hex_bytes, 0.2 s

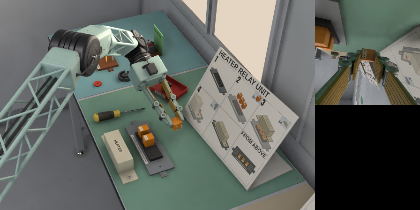R 55 1136 1199, 47 43 -77, 86 0 52, 34. Base. Camera 1206, 0 67 75, 100 0 0

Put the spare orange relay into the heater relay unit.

7EA8057F9800800800DCD800800800
